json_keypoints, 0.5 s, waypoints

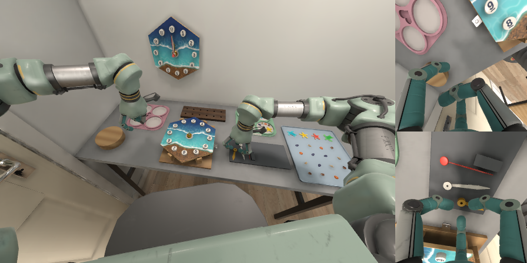R 420 -243 31, 0 0 -100, -85 53 0, 30, tips 0 -23 132, 20 11 133, -20 12 133. L 519 176 151, 10 17 -98, -49 -85 -19, 46, tips 0 -29 102, 28 -16 147, -28 -16 147. Base. Camera 103 -12 555, 64 -10 -76, -15 -99 0
{"right": {"points": [420.1, -243.3, 151.1, 441.1, -256.0, 31.0, 398.8, -229.4, 31.2], "thumb": [0.0, -22.9, 132.4], "index": [20.1, 11.1, 132.5], "middle": [-19.9, 11.8, 132.7]}, "left": {"points": [507.4, 156.1, 268.7, 503.2, 148.1, 144.6, 535.7, 204.0, 157.3], "thumb": [0.0, -28.5, 102.2], "index": [27.6, -16.1, 146.8], "middle": [-28.0, -16.1, 146.5]}, "base": [0.0, 0.0, 0.000]}

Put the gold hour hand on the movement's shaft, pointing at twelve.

{"right": {"points": [419.9, -242.3, 137.4, 438.2, -253.3, 17.3, 401.2, -230.0, 17.5], "thumb": [0.0, -21.7, 131.4], "index": [17.9, 10.0, 131.4], "middle": [-17.7, 10.7, 131.5]}, "left": {"points": [507.3, 156.2, 268.7, 503.1, 148.1, 144.6, 535.5, 203.9, 157.4], "thumb": [0.0, -28.3, 101.8], "index": [27.5, -16.5, 146.7], "middle": [-27.9, -16.9, 146.8]}, "base": [0.0, -0.1, 0.000]}
